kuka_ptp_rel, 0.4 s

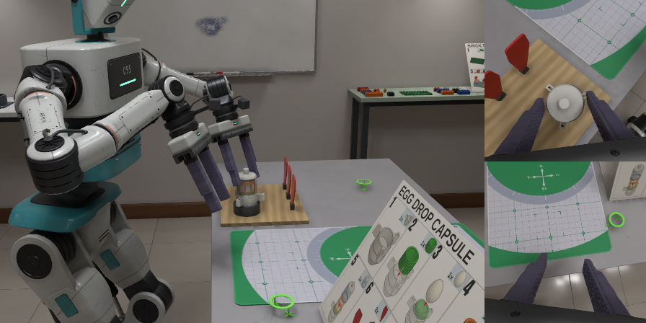R joints 60 56 -57 133 -121 97 68, 439 -225 167, 42 -1 -91, -3 -100 0, 60. L joints 61 38 -68 123 -124 92 49, 435 92 113, 32 -16 -93, -46 -89 0, 70. Torso joints 329. Base. Camera 715 -1294 589, -20 94 -29, 98 20 -1

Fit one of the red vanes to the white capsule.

L: PTP_REL {A1 0.54, A2 -0.10, A3 0.42, A4 0.13, A5 0.71, A6 0.58, A7 0.08}
L: GRIP(75.6)
